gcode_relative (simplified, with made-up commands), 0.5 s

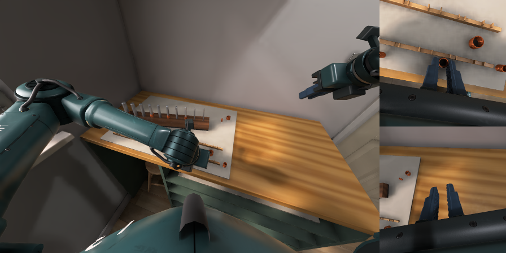R 473 -349 232, 64 0 -76, 0 -100 0, 15. L 373 -6 26, 45 -15 -88, -30 -96 1, 15. Base. Head 1 42. Camera 113 2 418, 74 2 -67, 3 -100 0

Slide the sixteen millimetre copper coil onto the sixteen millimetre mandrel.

T2 G91 G1 X55.9 Y56.4 Z61.0 A0.0 B0.0 C4.0 S0.4
